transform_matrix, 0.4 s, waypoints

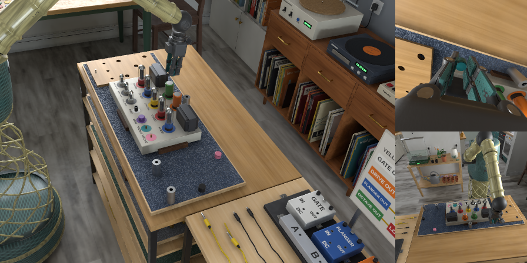R 853 -85 95, -12 -1 -99, 6 -100 0, 21. Base. Camera 305 -1494 1096, 33 67 -67, 92 -38 8
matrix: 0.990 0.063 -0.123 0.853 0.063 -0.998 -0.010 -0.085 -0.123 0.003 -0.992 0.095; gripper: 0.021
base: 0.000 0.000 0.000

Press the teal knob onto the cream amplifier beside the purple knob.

matrix: 0.990 0.063 -0.128 0.839 0.063 -0.998 -0.010 -0.136 -0.128 0.002 -0.992 0.173; gripper: 0.009
